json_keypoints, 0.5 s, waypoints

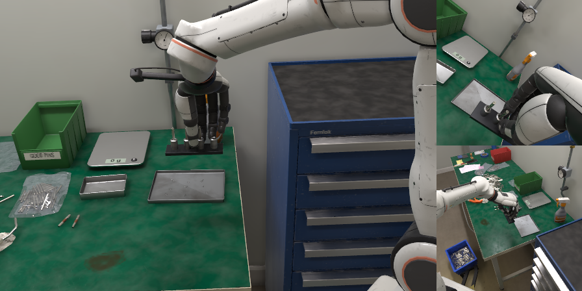R 633 -59 226, 3 -3 -100, 70 -71 4, 0, tips 23 56 176, 29 76 178, 5 79 177, -18 78 173, -40 75 155. Camera -73 575 713, 62 -62 -47, -72 -69 -4
{"arm": {"points": [629.4, -56.0, 345.8, 626.1, -51.8, 225.5, 640.5, -66.4, 226.3], "thumb": [23.3, 55.6, 176.1], "index": [29.4, 75.9, 178.3], "middle": [5.3, 78.8, 177.0], "ring": [-18.1, 77.7, 172.8], "little": [-39.5, 74.7, 155.1]}}

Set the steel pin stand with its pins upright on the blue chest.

{"arm": {"points": [576.4, -226.7, 422.8, 573.1, -222.8, 302.5, 587.0, -237.1, 303.3], "thumb": [23.8, 73.3, 169.9], "index": [28.7, 64.3, 174.0], "middle": [5.6, 76.1, 176.0], "ring": [-17.8, 75.1, 171.8], "little": [-39.5, 74.6, 155.1]}}
